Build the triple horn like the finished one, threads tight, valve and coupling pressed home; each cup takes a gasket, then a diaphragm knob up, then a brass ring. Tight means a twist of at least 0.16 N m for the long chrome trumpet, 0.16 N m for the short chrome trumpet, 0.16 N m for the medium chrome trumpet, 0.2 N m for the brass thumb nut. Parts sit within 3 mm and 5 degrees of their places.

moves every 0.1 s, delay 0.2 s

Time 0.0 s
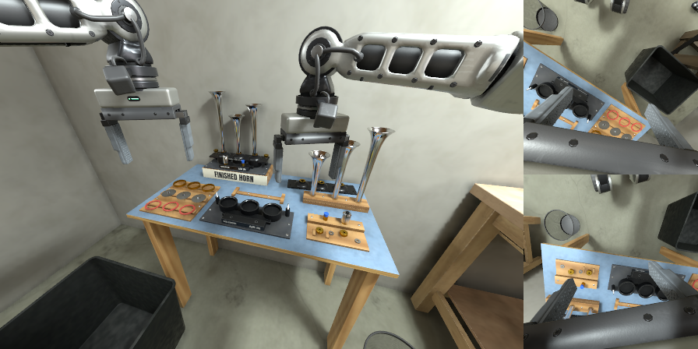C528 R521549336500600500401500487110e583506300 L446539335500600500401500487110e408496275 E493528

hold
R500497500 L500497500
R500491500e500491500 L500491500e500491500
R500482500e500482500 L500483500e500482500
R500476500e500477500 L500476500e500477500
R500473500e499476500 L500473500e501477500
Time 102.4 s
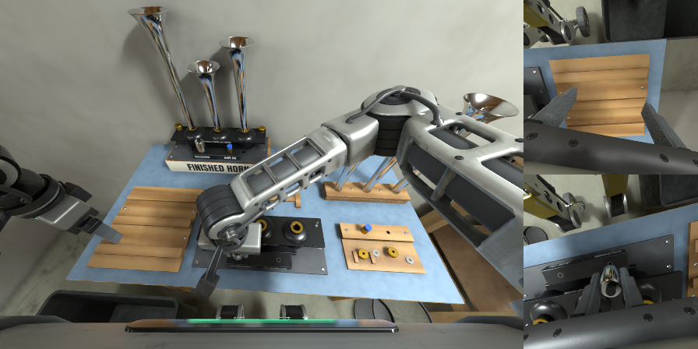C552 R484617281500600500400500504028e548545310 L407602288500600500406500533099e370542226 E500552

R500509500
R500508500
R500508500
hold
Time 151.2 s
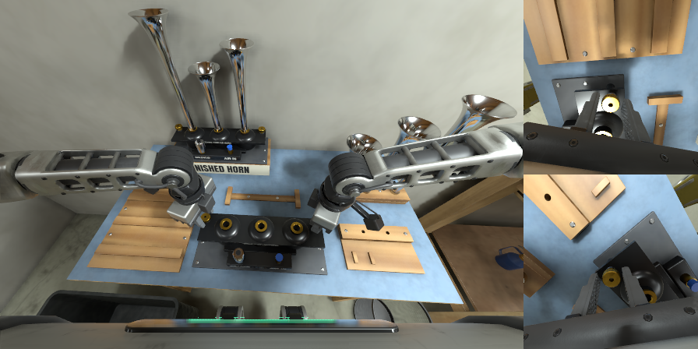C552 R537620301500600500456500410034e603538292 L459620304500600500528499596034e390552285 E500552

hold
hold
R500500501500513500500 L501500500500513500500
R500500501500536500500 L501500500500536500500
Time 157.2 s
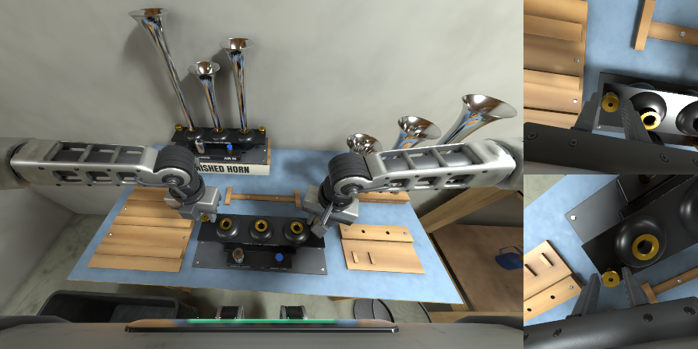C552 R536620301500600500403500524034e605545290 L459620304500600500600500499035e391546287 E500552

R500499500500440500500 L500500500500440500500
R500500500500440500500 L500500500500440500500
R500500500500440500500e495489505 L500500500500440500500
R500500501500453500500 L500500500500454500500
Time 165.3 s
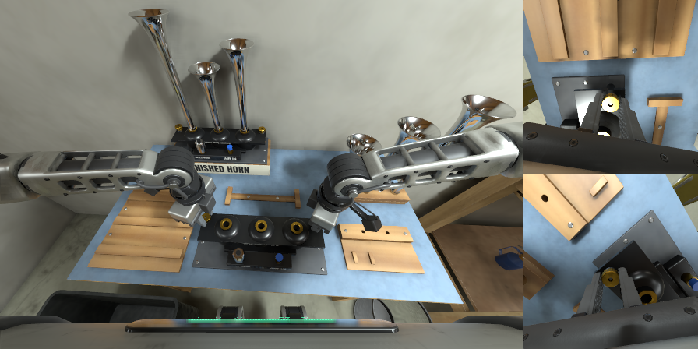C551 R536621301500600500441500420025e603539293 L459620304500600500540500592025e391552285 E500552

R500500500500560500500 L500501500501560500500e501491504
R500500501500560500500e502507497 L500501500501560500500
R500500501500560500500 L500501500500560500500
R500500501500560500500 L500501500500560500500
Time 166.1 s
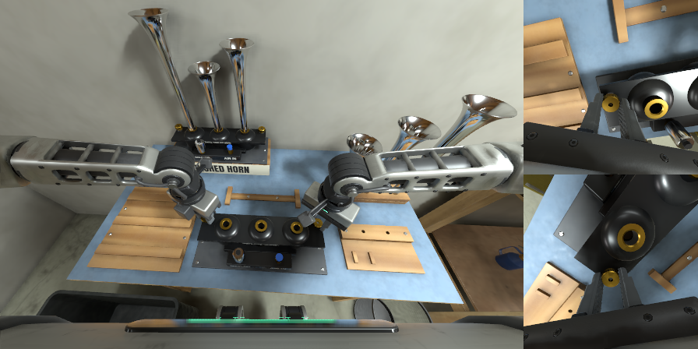C552 R536621301500600500430500572025e605547289 L459620304500600500584500446025e392544288 E500552

R500500501500560499500 L500501500500560500500
R500500501500560500500 L500501500500560500500e502489504
R500500501500560500500 L500501500500560500500
R500500501500560500500 L500501500500560500500
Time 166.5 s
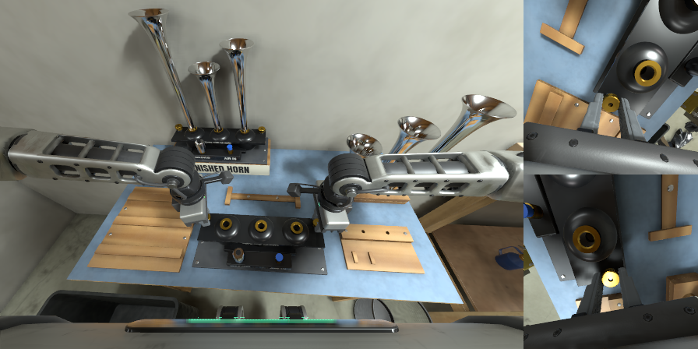C551 R536621301500600500510500600025e606551287 L459620304500600500513500401025e392541290 E500552

R500500501500560500500e500507497 L500501500500559500500
R500500501500559500500 L500501500500559500500e503490504
R500500501500559500500 L500501500500560500500
R500500501500560500500 L500501500500560500500
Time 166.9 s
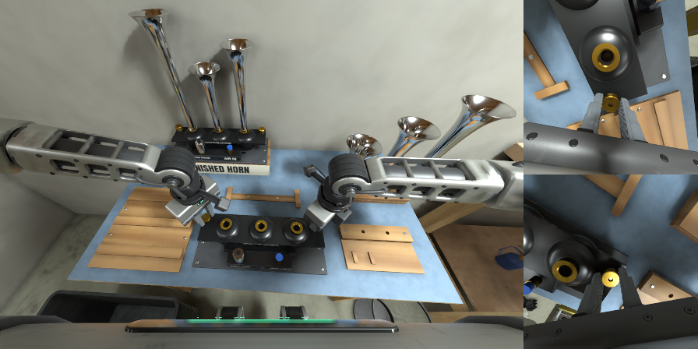C551 R536621301500600500583500556025e606555285 L459621304500600500433500426025e394537291 E500552

R500500501500560499500 L500501500500560500500e503491504
R500500501500560499500 L500501500500560500500
R500500501500560500500 L500501500500560500500
R500500501500560499500 L500501500500560500500e504492503
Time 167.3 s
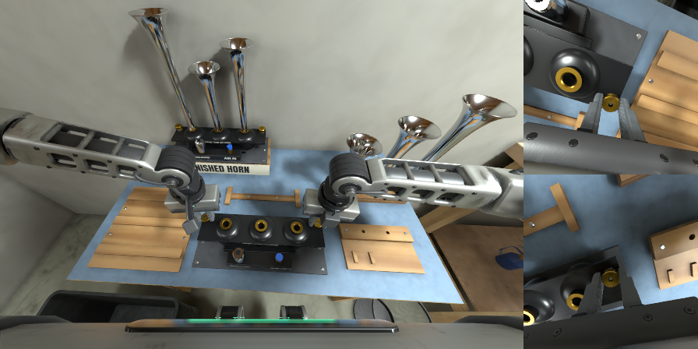C552 R536621301500600500596500473025e606559283 L459620304500600500400500504025e395533293 E500552

R500500501500559499500 L500501500500560500500
R500500501500546500500 L500501500500547499500
R500500501500524500500 L500501500500523499500
L500501500500506500500
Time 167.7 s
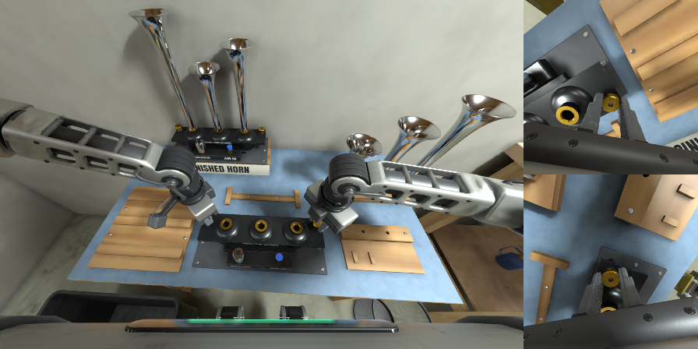C551 R536621301500600500542500409025e605564281 L459621304500600500439500579025e397530294 E500552

hold
hold
R500500501500499500510 L500501500500500500510
R500500501500499500509 L500501500500500500509
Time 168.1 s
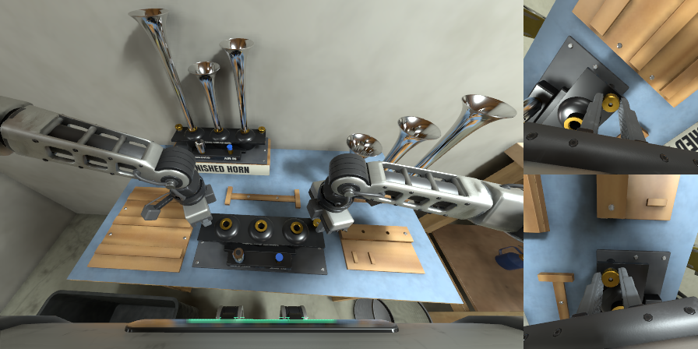C551 R536621301500600500522500402025e605565280 L459621304500600500457500590025e397529294 E500552

hold
hold
R500500499500487500500e500495503 L500499501500486500500e501499501
R500500499500464500500 L500500501500463500500
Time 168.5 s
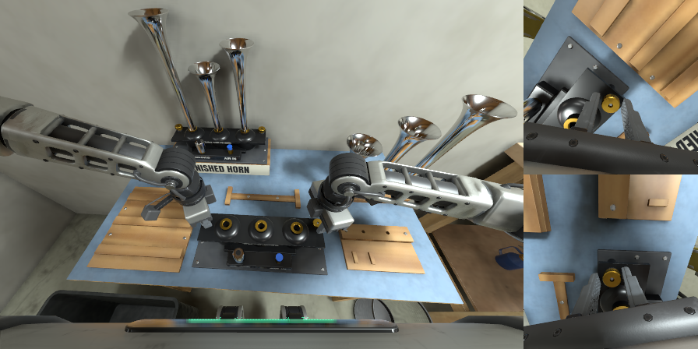C552 R536621301500600500522500402034e605565280 L459621304500600500457500590034e397529294 E500552

R500500500500446500500 L500500500500446500500
R499500500500440500500 L500500500500441500500
R499500500500440500500e500488507 L500500500500440500500e496508497
R500500500500440500500 L500500500500439500500
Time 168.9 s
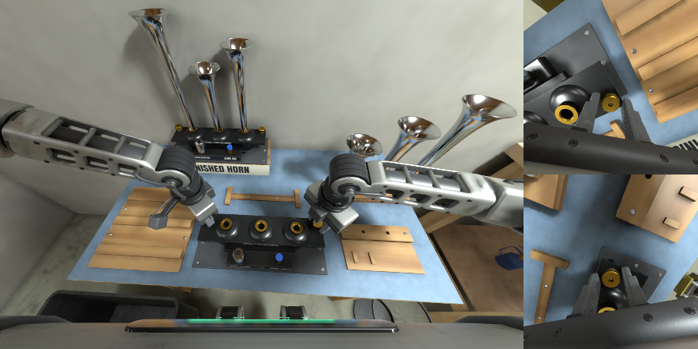C552 R536621301500600500562500422034e606563281 L459621304500600500422500562034e396531294 E500552

R501500500500440500500 L500500500500439500500
R500500499500439500500 L500500500500440500500e496507497
R500500499500439500500 L500500500500440500500
R500500500500440500500 L500500500500440500500
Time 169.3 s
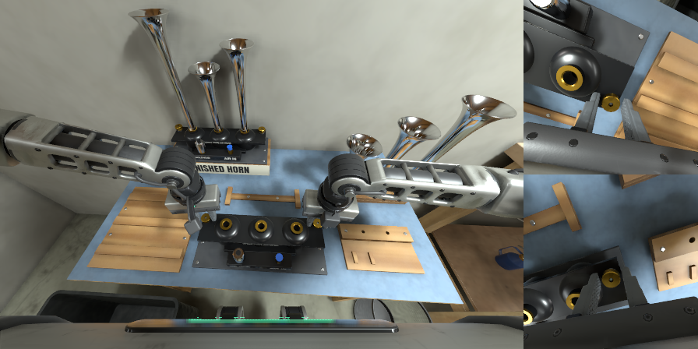C552 R536621301500600500600500498034e606558284 L459621304500600500402500479034e395535292 E500552

R500500501500440500500e499488506 L500500500500440500500
R499500500499440500500 L500500500500439500500
R500500500500440500500 L500500500500439500500e497506497
R500500500500440500500 L500500500500440500500
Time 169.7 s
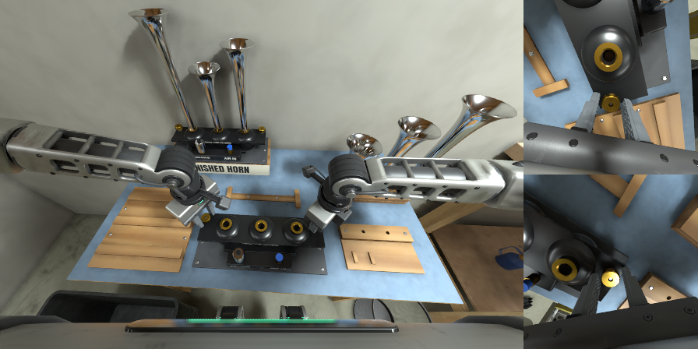C552 R536621301500600500565500576034e606554286 L459621304500600500453500412034e393538291 E500552

R501499500500439500500 L500500500500440500500
R500500500499439500500 L500500500500440500500
R500500500500440500500 L500500500500440500500
R500500500500440500500e498488506 L500500500500439500500e499507497
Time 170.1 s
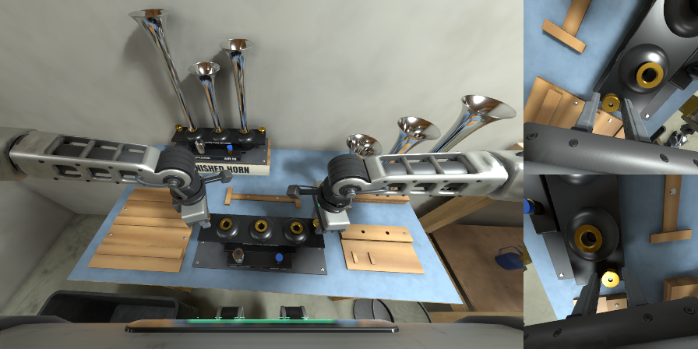C552 R536621301500600500483500599034e605550288 L459621304500600500539500408034e392542289 E500552

R500500500500440500500 L500500500500439500500
R500499500500440500500 L500499500500440500500
R500500500499453500500 L500500500500453500500
R500500500500476500500 L500500500500476500500
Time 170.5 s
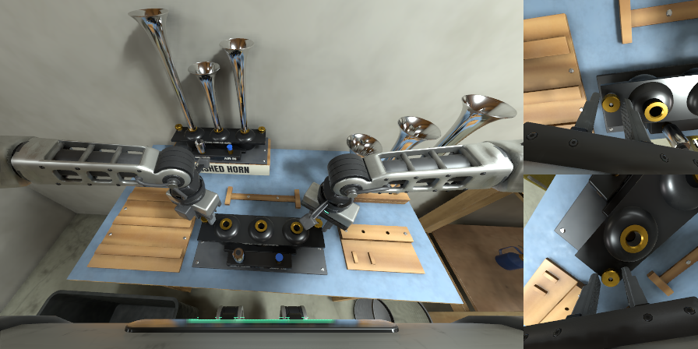C552 R536621301500600500413500550034e605546290 L459621304500600500596500471034e391546288 E500552

R500500500500493500478 L500500500500493500478
hold
hold
L500500500
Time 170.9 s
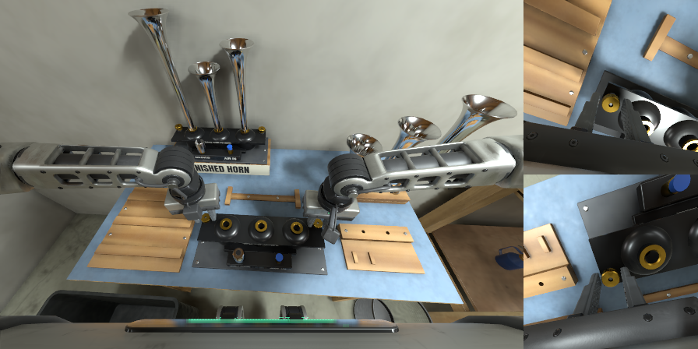C552 R536621301500600500400500509024e604544290 L459620304501600500599499514029e391548287 E500552

R500500500500512500500 L500500500500512500500e501496502
R500500500500532500500 L500500500500533500500
R500500500500547500500 L500500500501549500500
R500500500500552500500 L500500500501554500500e503492504
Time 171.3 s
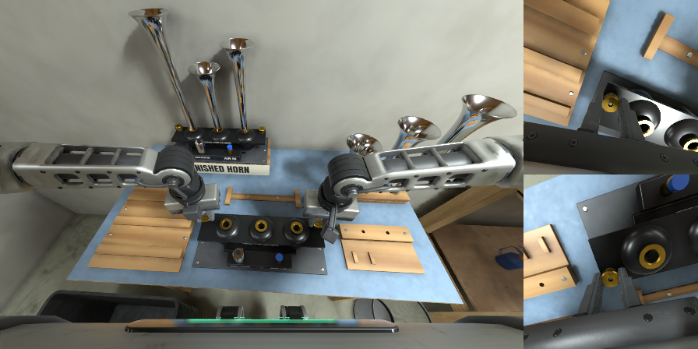C552 R536621301500600500401500515024e604544290 L459620304501600500600499508025e391547287 E500552

R500500500500553500500e500505498 L500500500500554500500
R500500500500553500500 L500500500500554501500
R500500500500553500500 L500500500501555500500
R500500500500553500500 L500500500501555500500
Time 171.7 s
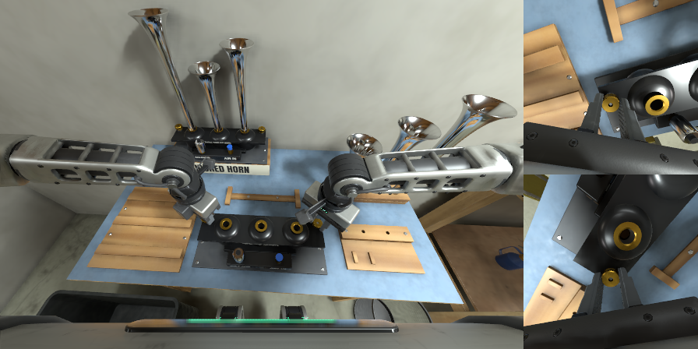C552 R536621301500600500435500576024e605547289 L459621304501600500579499439025e392544288 E500552

R500500500500554500500 L500500500501554500500e503490504
R500500500500553500500 L499500500501554500500
R500500500500553500500 L499500500501554500500
R500500500500553500500 L499500500501554500500
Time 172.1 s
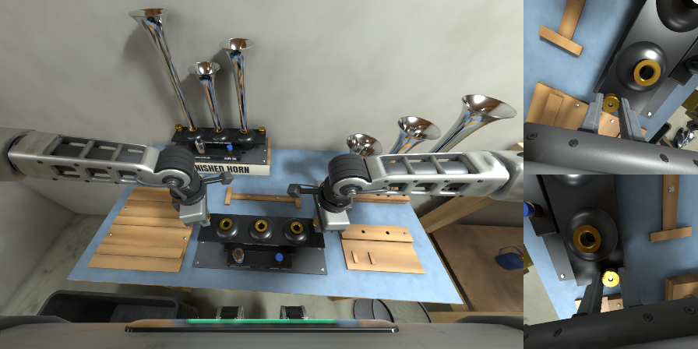C552 R536621301500600500508500600024e606551287 L459621304501600500512500401025e393541290 E500552

R500500500500553500500e500507497 L500500500501555500500
R500500500500553500500 L500500501501555500500e504491504
R500500501500553500500 L500500501501554500500
R500500501500554500500 L500500501501555500500
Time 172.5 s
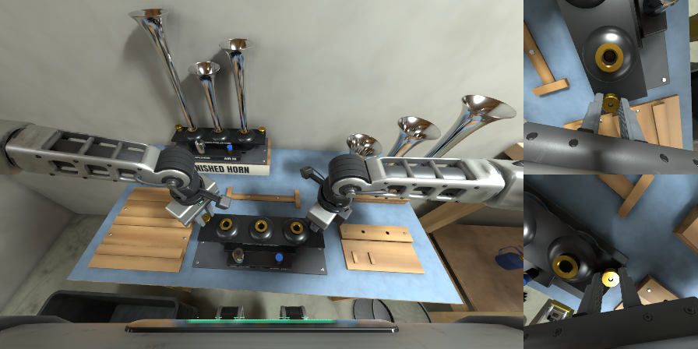C552 R536621301500600500575500566024e606555285 L459621304501600500438500422025e393538291 E500552

R500500500500554500500 L500500501501556500500e504490504
R500500500500555500500 L500500500500556500500
R500500500500543500500 L500500499500544500500
R499500500500522500500 L500500499500523500500
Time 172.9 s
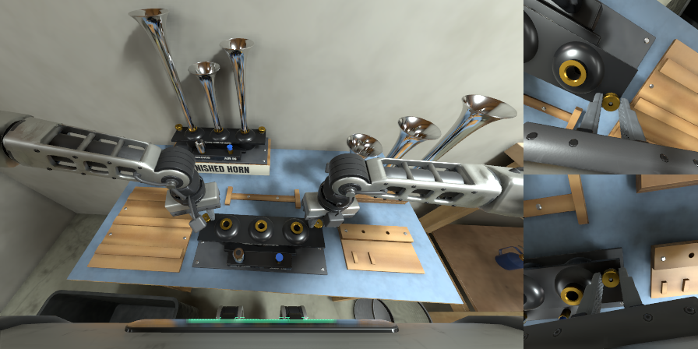C552 R536621301500600500600500497026e606558283 L459621304500600500401500488026e395534292 E500552

hold
hold
R500500500500501500511 L500500500500501500511
hold
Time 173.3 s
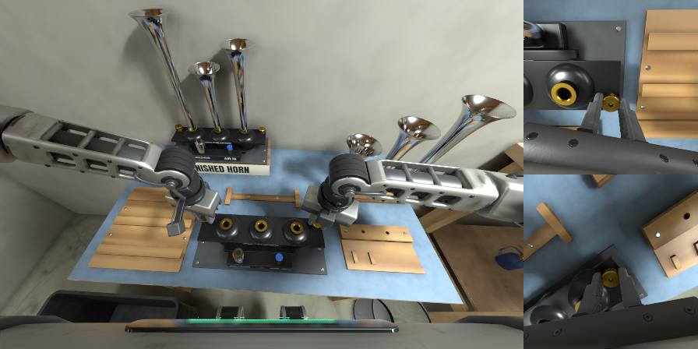C552 R536621301500600500591500460024e606561283 L459621304500600500404500527025e396532293 E500552

hold
R500500500500501500500
R500499500 L500499500
R500489500 L500490500
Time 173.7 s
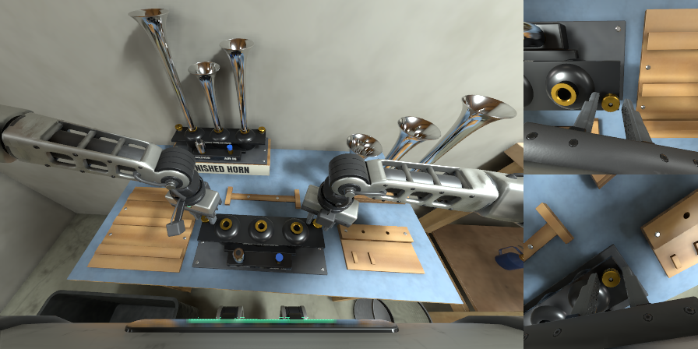C552 R536621301500600500591500459035e606560283 L459621304500600500404500528036e396532293 E500552

R499476500500498500508 L496480499
R499460500500491500500e501480509 L479479494500496500500
R498448501500481500517 L461485489500493500500
R496444502500467500500 L448493485500491500500
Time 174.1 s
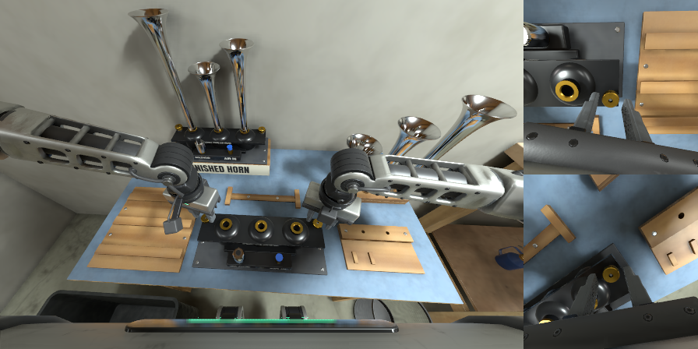C552 R536616301500600500591500459043e606559283 L458617304500600500404500528036e394530292 E500552

R496448502499455500516 L443497483500491500500e456509435
R498454504499450499500 L443499483500490500500e462515428
R500460507500449499510 L442500483500490501500e471514426
R506467513500448500500 L443501483499490501500
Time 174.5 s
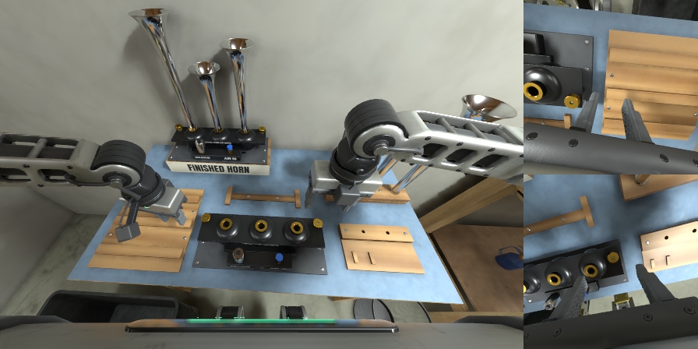C552 R535594302500600500600500503076e606548288 L439612298501600500401501517036e377530271 E500552

R513472519500448500506 L447501484499491500500
R520477525499448500500 L457500488500492500500
R524481529499448500504e509487492 L470500491500495501500
R528484533500449500500e508488492 L484501496500497501500
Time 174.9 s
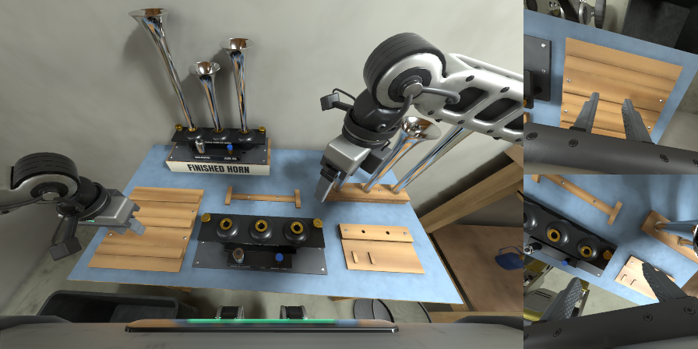C552 R537579307500600500571500570092e606540290 L415612291501600500400501502036e369535240 E500552

R531487536501450500500e509492491
R533489538500451500500 L500500500
R533490538500452500500
R529493532500459500500e502492499
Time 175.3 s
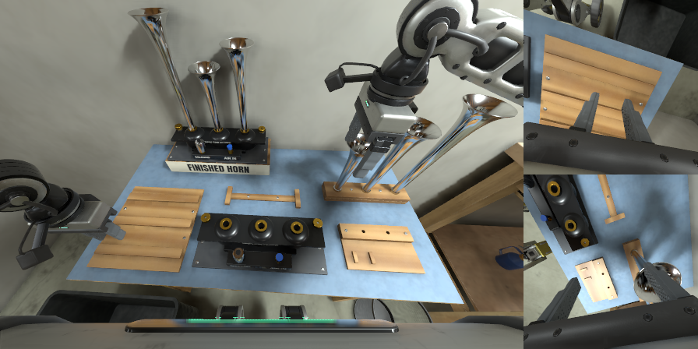C552 R549571320500600500505500600096e609535286 L407612288501600500400501497036e369536231 E500552

R522496524501470500500e500489498 L500500500
R513498514501483499500
hold
hold
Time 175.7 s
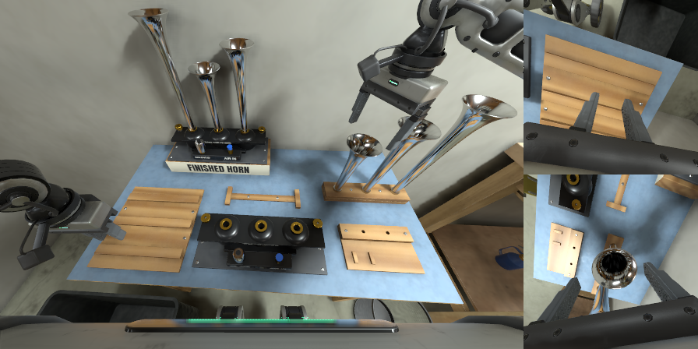C552 R561568334500600499450500587096e610533285 L407612288500600500400500497036e369536231 E500552

hold
R499509500
R499519500
R499525500
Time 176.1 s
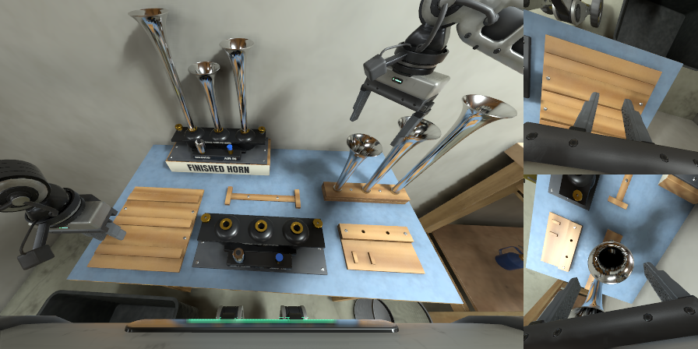C552 R562568335501600500445500584096e610532285 L407612288500600500400500497036e369536231 E500552

R500525500
R500523500
R500519500
R499511499
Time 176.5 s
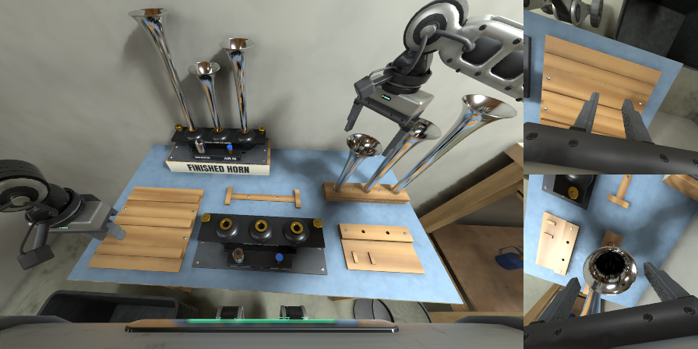C552 R562577335501600500445500584096e611536285 L407612288500600500400500497036e369536231 E500552

hold
R500500500
hold
hold
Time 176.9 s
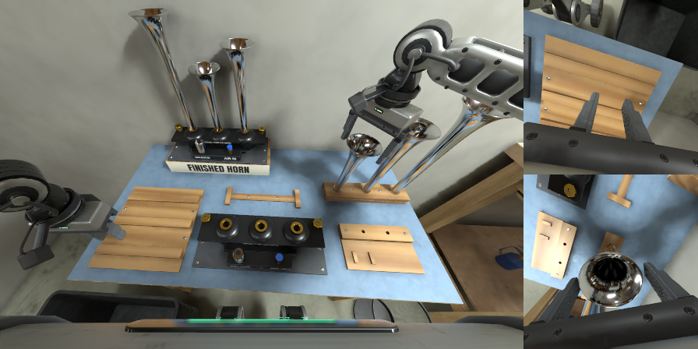C552 R561582335501600500445500584096e611538284 L407612288500600500400500497036e369536231 E500552

hold
R500500500500500500494
hold
R500500500500500500494
hold
R500500500500500500494
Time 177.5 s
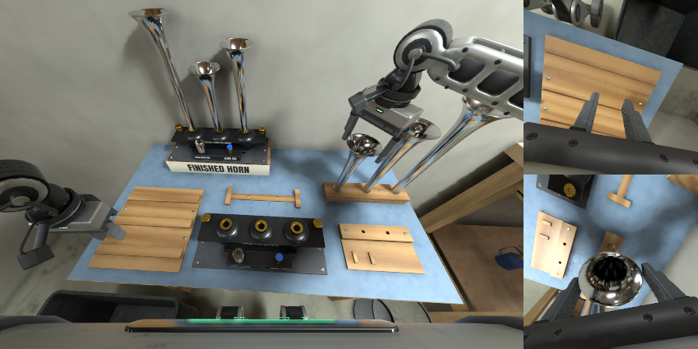C552 R561582335501600500445500584090e611538284 L407612288500600500400500497036e369536231 E500552

hold
R500500500500500500494
hold
R500494500
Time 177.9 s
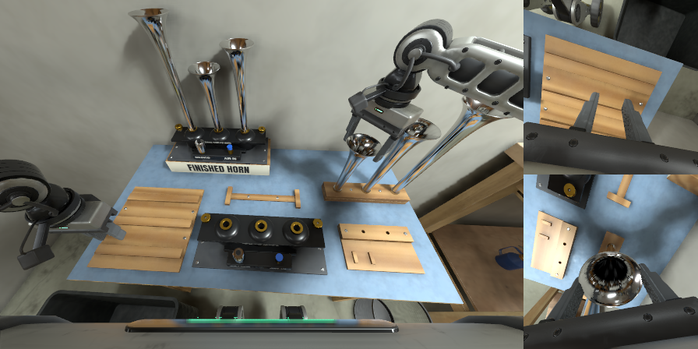C552 R561582335501600500445500584079e611538284 L407612288500600500400500497036e369536231 E500552

R500484500
R493475497500493501500
R481471490500481501500
R470475483500470500500
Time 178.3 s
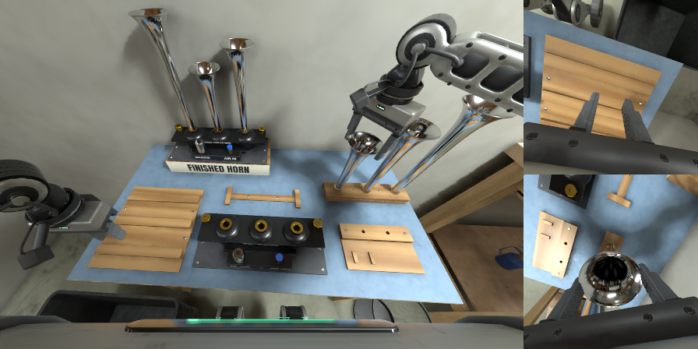C552 R562580335501600500445500584079e611537284 L407612288500600500400500497036e369536231 E500552

R462483479500462499500e488491514
R458489476500457500500e486485514 Le499497501
R457491475500455500500e484485515
R457491475500456500500e480487517
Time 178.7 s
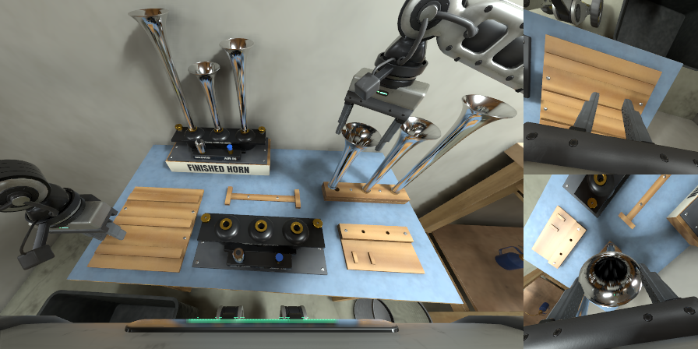C552 R550570329500600500417500556079e607533289 L407613288500600500400500497036e369536231 E500552

R457491476499456500500e477485518
R457492476499456500500e473487519
R457493476500456500500e469492520
R457494475500455501500e466494519
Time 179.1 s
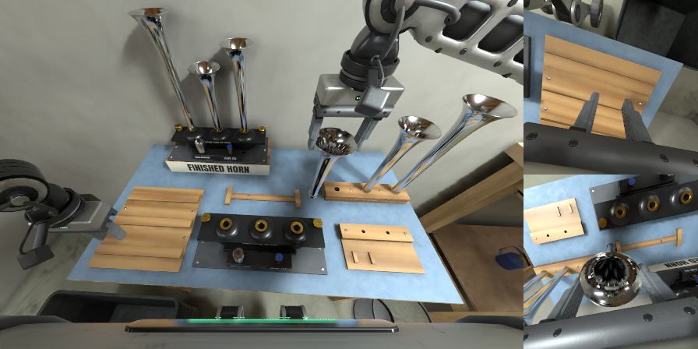C552 R532566318501600500400501494079e599526296 L407612288500600500400500497036e369536231 E500552

R457494476500455501500e465486516
R457495476500456500500e461486515
R457495476500457500500e458490514
R463498479499462500500
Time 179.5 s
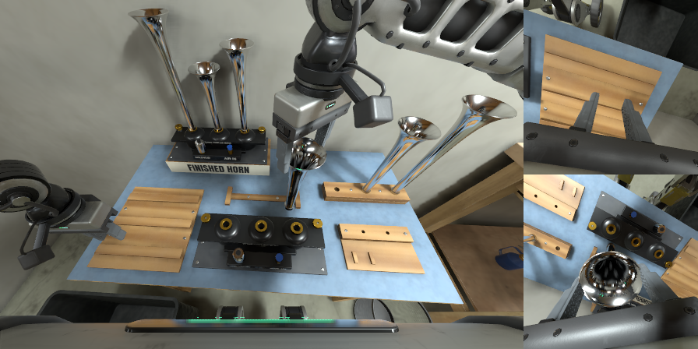C552 R514564308500600500425500434079e585522303 L407613288500600500400500497036e369536231 E500552

R474504485499473500500
R486507492500485500500
R495504497500494501500
hold
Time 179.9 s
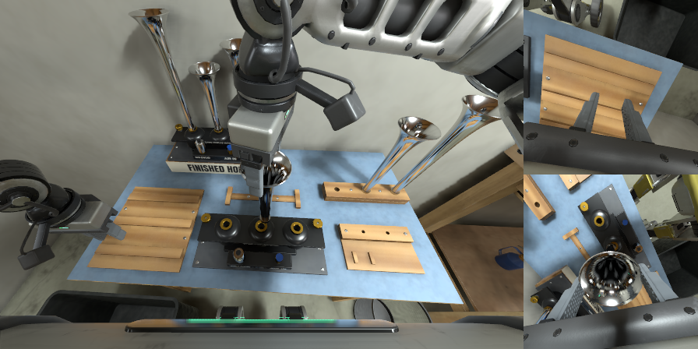C552 R499563299501600500470500405079e569520308 L407613288500600500400500497036e369536231 E500552

hold
R500500500
R500503500
R500508500
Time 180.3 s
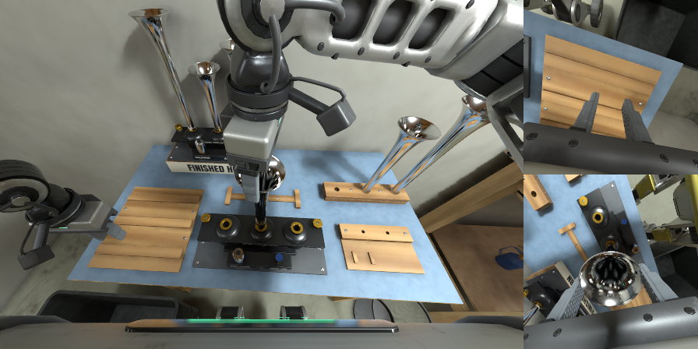C552 R497564298500600500475500403079e568521309 L407612288500600500400500497036e369536231 E500552

R500511500
R500510500
R500508500
R501507500
